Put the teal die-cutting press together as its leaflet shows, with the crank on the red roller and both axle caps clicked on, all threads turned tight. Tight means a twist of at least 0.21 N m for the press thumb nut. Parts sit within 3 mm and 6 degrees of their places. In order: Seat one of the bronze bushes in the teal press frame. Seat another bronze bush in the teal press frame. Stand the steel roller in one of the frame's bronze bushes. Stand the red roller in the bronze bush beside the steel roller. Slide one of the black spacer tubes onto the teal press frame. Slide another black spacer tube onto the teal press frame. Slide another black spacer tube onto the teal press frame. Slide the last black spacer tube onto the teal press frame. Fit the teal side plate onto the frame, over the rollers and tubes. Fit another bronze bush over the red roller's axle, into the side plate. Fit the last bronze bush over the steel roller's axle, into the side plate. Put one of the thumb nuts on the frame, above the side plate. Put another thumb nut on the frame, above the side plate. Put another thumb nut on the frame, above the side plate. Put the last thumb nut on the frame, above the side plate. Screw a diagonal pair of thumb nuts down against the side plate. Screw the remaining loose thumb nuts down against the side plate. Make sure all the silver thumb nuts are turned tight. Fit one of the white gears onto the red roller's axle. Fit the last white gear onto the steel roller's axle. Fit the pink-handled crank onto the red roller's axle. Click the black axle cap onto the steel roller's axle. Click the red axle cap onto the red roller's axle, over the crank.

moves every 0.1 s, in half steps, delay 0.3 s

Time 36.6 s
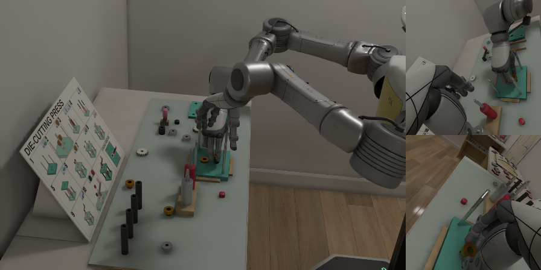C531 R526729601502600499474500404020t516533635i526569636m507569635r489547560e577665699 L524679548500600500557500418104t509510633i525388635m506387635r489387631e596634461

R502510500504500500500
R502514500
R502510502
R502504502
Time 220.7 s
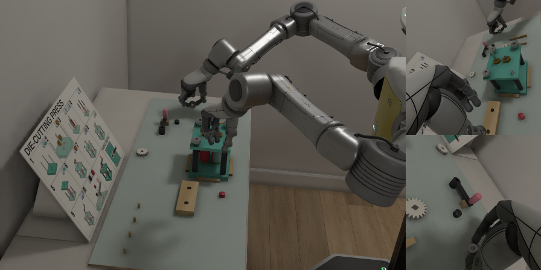C531 R505731684495598521405502468012t516531622i518569624m507549569r489547561e604660729 L523685546500600500558500418031t515473634i526426635m507426635r489457571e595643459

R504504504535502511500t500506499
R504504504537502510500t500506499e474510480
R504504504537502510500t500506499
R502504504537502510500t500506498
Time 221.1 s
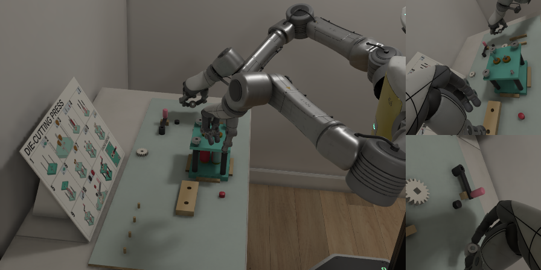C531 R505731686488588546405503470012t516531622i518569624m507549568r489546560e601662726 L523685546500600500557500418031t515473634i526426635m507426635r489457571e595643459

R503504506537502510500t500506498
R505506506537502508500t500506498
R505508506535502509500t500505498
R502512504529502507500t499505499e471516471
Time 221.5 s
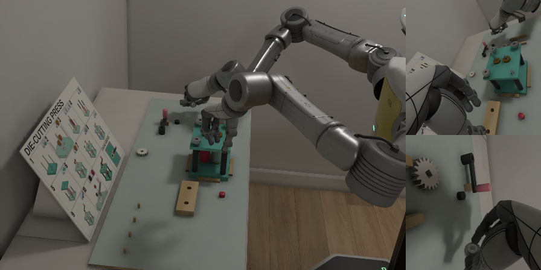C531 R506732688482571568404503472012t516531622i518569624m507549568r489546560e595665722 L523685546500600500558500418031t515473634i526426635m507426635r489457571e595643459

R502516502521502506500t499505499e476516478
R502508502510502503500t499506499
R504504502t500506498
R502498500502500500500t500506498
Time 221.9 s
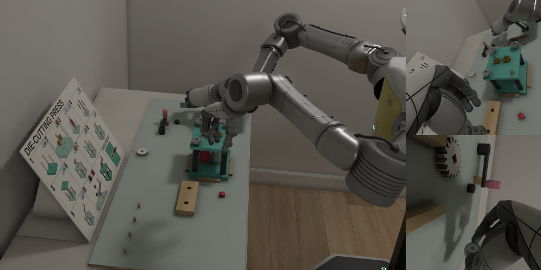C531 R506733689480553583403503474012t516531622i518569624m507549568r489546560e590668717 L523685546500600500557500418031t515473634i526426635m507426635r489457571e595643459

Rt500506498
Rt499506499
R502504500t499505499
R502512500t499505499
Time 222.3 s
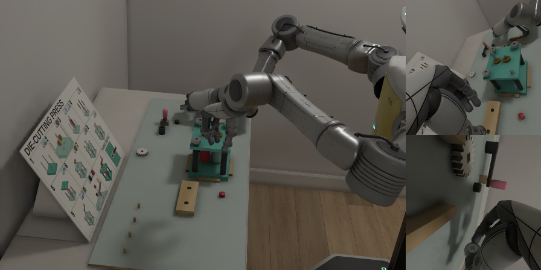C531 R506734689480550585403503475012t516531622i518569624m507549568r489546560e590669716 L524685546500600500557500418031t515473634i526426635m507426635r489457571e595643459

R502512500500498500500t499506498
R502508500t499506498
R502506502t499506499
R502504502t499504499i500495498
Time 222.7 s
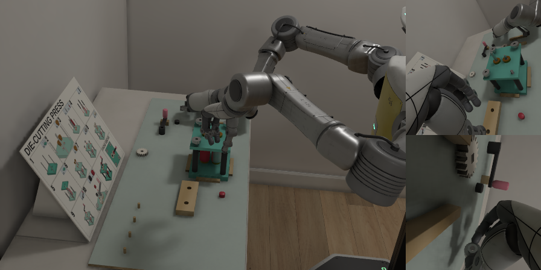C531 R506736689480550584403503475012t516531622i518569624m507549568r489546560e589671716 L523685546500600500558500418031t515473634i526426635m507426635r489457571e595643459

Rt500501500i500498500
Rt500500499i500501500
Rt500499500
Ri500501500
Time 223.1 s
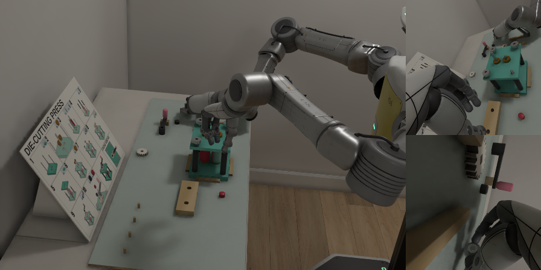C531 R506737689479550584403503474012t516530622i518569624m507549568r489546560e590671716 L523685546500600500558500418031t515473634i526426635m507426635r489457571e595643459

Rt500499500i500501500
Rt500497500i500503500
Rt499493500i499508499m500499503r500499503
Rt499493500i499508499m500499506r500498506
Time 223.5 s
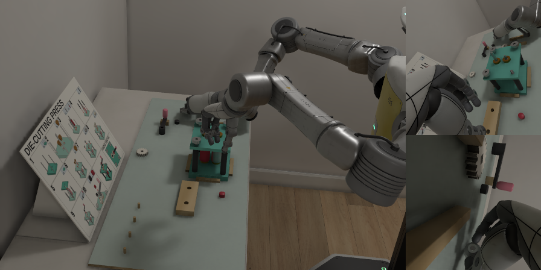C531 R506737689479550584403503474015t516529622i518571624m507549568r489546560e590671716 L523685546500600500558500418031t515473634i526426635m507426635r489457571e595643459

Rm500500506r500497507
R502500500m500500507r500498507
Rm500499506
Rr500500503
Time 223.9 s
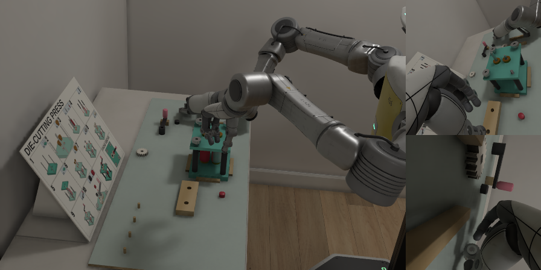C531 R506737689479550584403503474024t515522622i517579623m507548573r489545565e590671716 L523685546500600500558500418031t515473634i526426635m507426635r489457571e595643459

R502496500
R502494500m500500501
R502490500
R504486500
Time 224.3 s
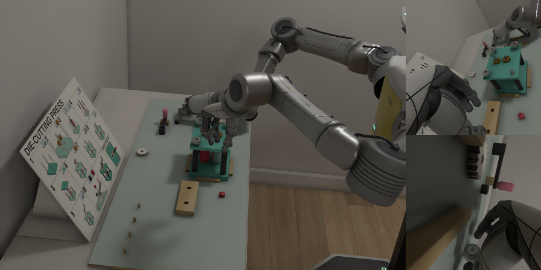C531 R506738689479550584403503474026t515521622i517580623m507547579r489543571e589671716 L523685546500600500558500418031t515473634i526426635m507426635r489457571e595643459

R504478496
R505470487
R506456479
R508448475e491472487
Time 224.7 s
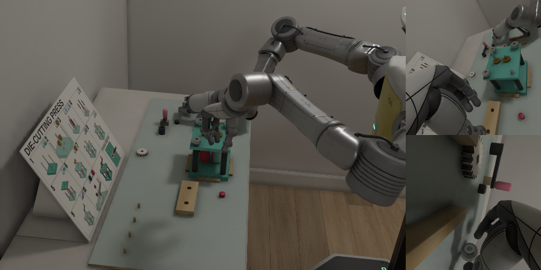C531 R506736689479550584403503474026t515521622i517580623m507547580r489543571e590670717 L523685546500600500557500418031t515473634i526426635m507426635r489457571e595643459

R506464481
hold
hold
hold
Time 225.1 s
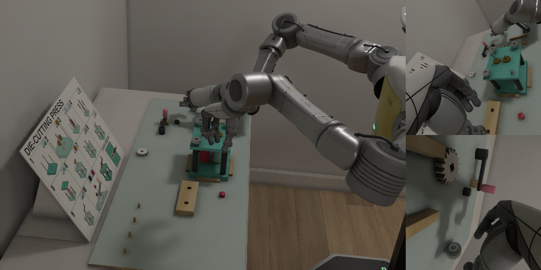C531 R507727685479550584403503474026t515521622i517580623m507547580r489543571e589665715 L524685546500600500558500418031t515473634i526426635m507426635r489457571e595643459

hold
hold
hold
R502498502
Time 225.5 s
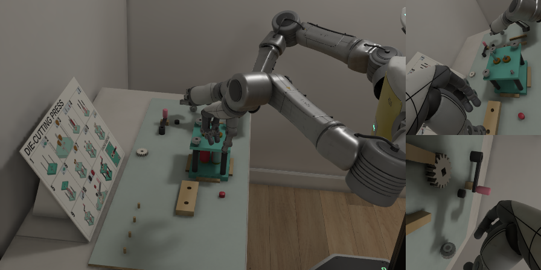C531 R507726685479550584403503474026t515521622i517580623m507547580r489543571e589665715 L523685546500600500557500418031t515473634i526426635m507426635r489457571e595643459

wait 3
Rt500500501i500501502
Rt499495506i499508507
Rt496484511i498520511
Rt495474510i500527508
Rt496476505i501522503
hold
Rt499494499
